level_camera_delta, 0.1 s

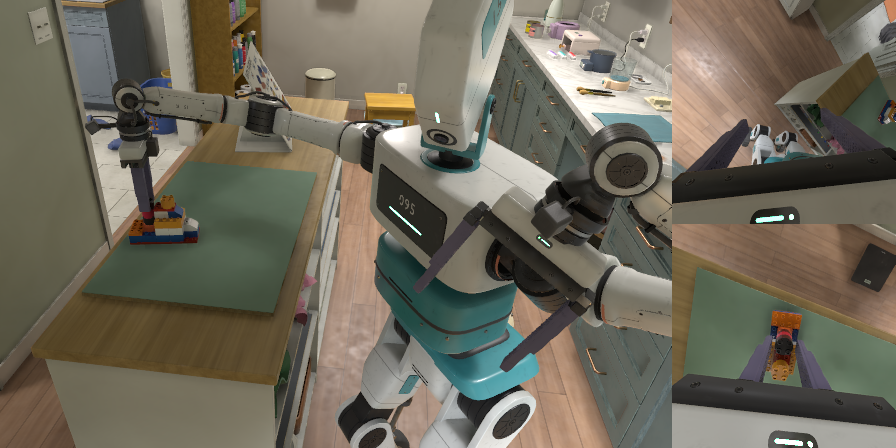R -425 654 1105, 1 100 -1, -10 1 99, 41. L 182 448 496, -43 90 7, -73 -39 56, 128. Base. Camera 770, 2 53 84, 100 -4 0

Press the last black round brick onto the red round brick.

R500499500500500500500 L500500500 B500500500
